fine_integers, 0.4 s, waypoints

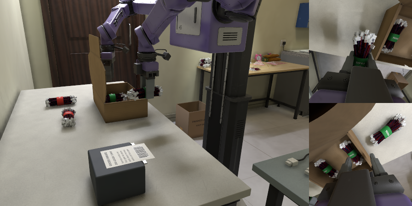R 411 -235 118, 0 0 -100, -38 -92 0, 57. L 343 104 122, 0 0 -100, 5 -100 0, 39. Base. Camera 638 886 379, -36 -87 -33, -92 38 0
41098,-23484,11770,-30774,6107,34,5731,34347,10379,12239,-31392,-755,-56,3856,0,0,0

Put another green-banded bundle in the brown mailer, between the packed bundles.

41261,-29143,11148,-28400,13518,30,6031,38718,-1351,12457,-31431,-242,-13,3253,-13,0,2
